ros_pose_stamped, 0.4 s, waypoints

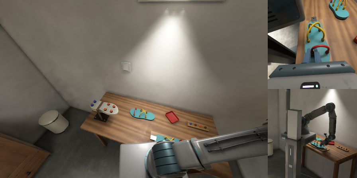R 147 -219 61, 25 68 -69, 94 -35 0, 11. Base. Camera 5 144 826, 72 -5 -70, -7 -100 0
pose: {position: {x: 0.1471, y: -0.2192, z: 0.0607}, orientation: {x: -0.754, y: -0.524, z: -0.325, w: 0.226}}
gripper: {position: 0.0115}
base: {forward: 0.0000, left: 0.0000, turn_left: 0.000}

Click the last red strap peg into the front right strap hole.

pose: {position: {x: 0.1396, y: -0.2107, z: 0.0746}, orientation: {x: -0.751, y: -0.519, z: -0.333, w: 0.237}}
gripper: {position: 0.0000}
